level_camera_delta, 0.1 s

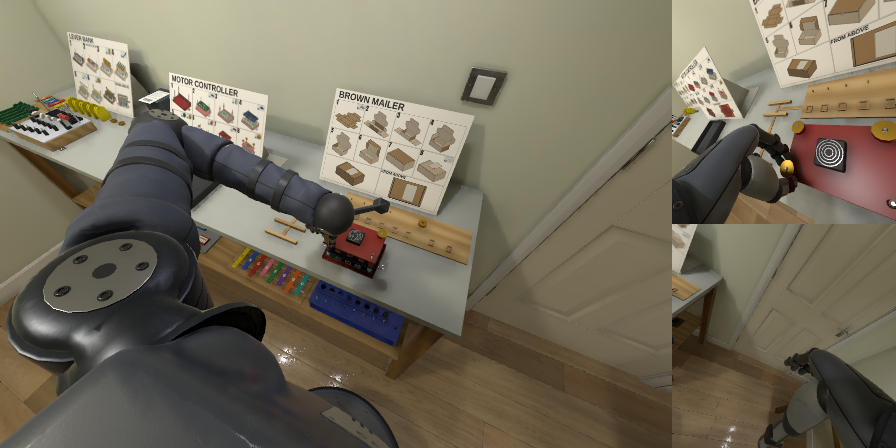R 545 287 -116, 0 100 0, 62 0 78, 96, tips 15 -12 123, 21 106 124, 4 106 125, -13 107 122, -28 104 102. L -18 526 391, 1 100 -3, 28 -3 -96, 20, tips 15 -30 125, 24 -64 126, 7 -65 126, -10 -40 66, -21 -39 60. Base. Head 38 50. Camera 618, 0 77 64, 100 0 0

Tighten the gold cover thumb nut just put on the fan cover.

R500500500 L500500500500517500484t502484494i499506498m499508496r500500499l501500499 B500500500 E499500
